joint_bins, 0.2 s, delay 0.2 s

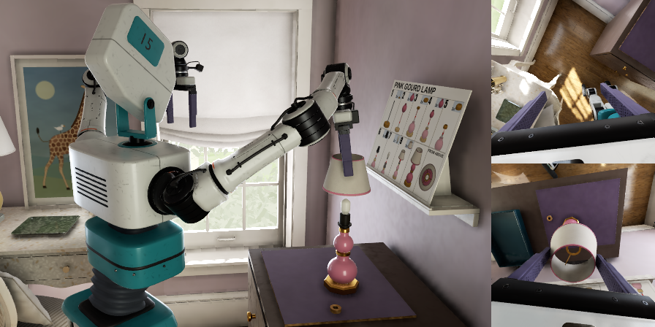R joints 132 37 -115 66 -70 104 76, 536 -339 1228, 9 -12 -99, 80 60 0, 106. L joints -27 142 50 73 132 -108 25, 438 313 1296, 0 0 -100, 0 -100 0, 128. Torso joints 402. Base. Camera -514 -1009 1544, 67 70 -25, 72 -70 0

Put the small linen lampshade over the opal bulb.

129 130 128 131 128 128 129 199 128 128 128 128 128 128 128 255 128 128 128 128
